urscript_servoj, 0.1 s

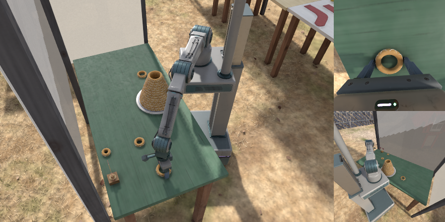R joints -69 79 1 46 -1 55 50, 296 646 15, -1 0 -100, 34 -94 0, 84. Torso joints 582. Base. Camera 293 1309 1207, -2 -66 -75, -100 3 0
servoj([-1.2119, 1.3753, 0.0175, 0.8104, -0.0125, 0.9589, 0.8775])
rq_move(60)
set_torso([0.582])
set_base([0.000, 0.000, 0.0000])

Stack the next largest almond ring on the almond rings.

servoj([-1.2114, 1.3759, 0.0179, 0.8102, -0.0122, 0.9574, 0.8770])
rq_move(67)
set_base([0.000, 0.000, -0.0001])
